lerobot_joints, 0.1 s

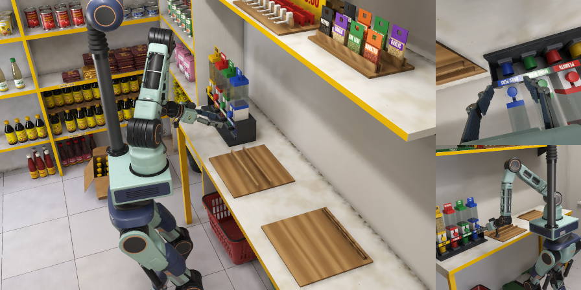R joints -63 43 13 128 70 -67 -13, 370 381 127, 88 12 -46, -13 99 1, 80. Torso joints 375. Base. Camera -9 -1430 1226, 17 81 -56, 97 -23 -3
{"j1.pos": -63.5, "j2.pos": 43.0, "j3.pos": 12.7, "j4.pos": 128.0, "j5.pos": 70.4, "j6.pos": -67.2, "j7.pos": -13.2, "grip.pos": 58, "t1.pos": 374.5, "forward.pos": 0.0, "left.pos": 0.0, "turn_left.pos": 0.0}

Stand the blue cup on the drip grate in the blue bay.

{"j1.pos": -63.7, "j2.pos": 42.4, "j3.pos": 12.9, "j4.pos": 128.1, "j5.pos": 71.2, "j6.pos": -67.3, "j7.pos": -13.8, "grip.pos": 58, "t1.pos": 374.5, "forward.pos": 0.0, "left.pos": 0.0, "turn_left.pos": 0.0}
